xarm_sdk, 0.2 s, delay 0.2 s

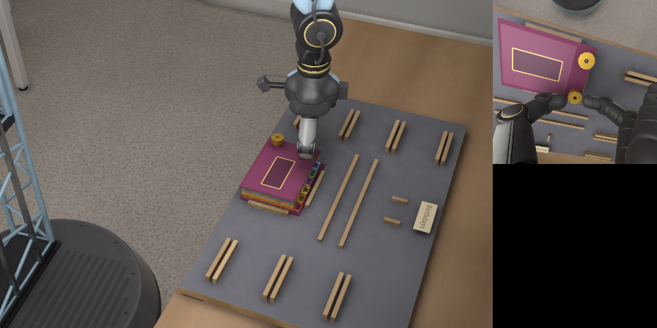R 675 89 78, 1 0 -100, -10 99 0, 24, tips 0 -25 158, 30 125 157, 0 23 160, -30 125 157. Camera 867 -978 1002, -21 71 -67, 96 28 -1
arm.set_servo_cartesian([674.9, 88.8, 77.5, 179.9, 0.4, -174.2])
arm.set_gripper_position(136)
arm.move_thumb(0.0, -25.1, 157.8)
arm.move_index(30.3, 125.0, 156.8)
arm.move_middle(0.0, 22.6, 160.0)
arm.move_ring(-30.3, 124.6, 156.8)

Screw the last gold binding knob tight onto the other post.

arm.set_servo_cartesian([674.6, 87.5, 77.4, 180.3, 0.2, -129.0])
arm.set_gripper_position(129)
arm.move_thumb(0.0, -24.0, 157.8)
arm.move_index(30.3, 124.5, 157.5)
arm.move_middle(0.0, 21.6, 159.9)
arm.move_ring(-30.3, 124.1, 157.5)
